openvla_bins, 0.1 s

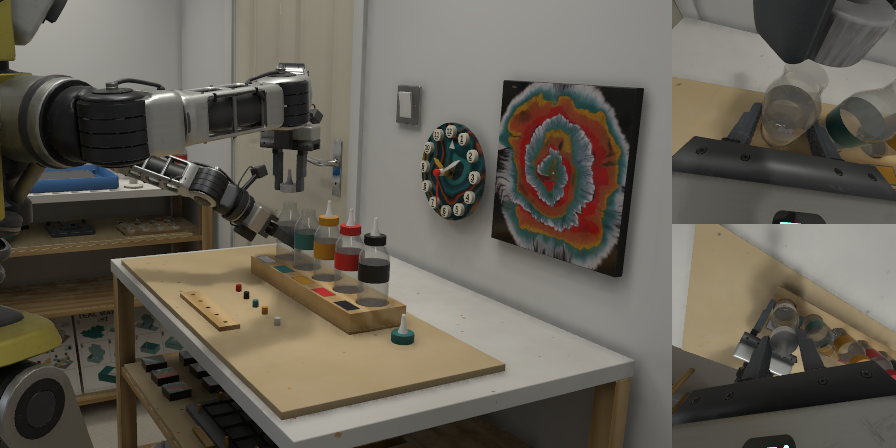R -94 -79 1531, -3 98 21, 94 10 -33, 36. L -93 35 1556, 72 50 48, 44 21 -87, 61. Base. Camera 448, 3 -98 -21

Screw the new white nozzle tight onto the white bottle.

128 128 128 128 128 128 58 128 128 128 127 128 128 97 128 128 128
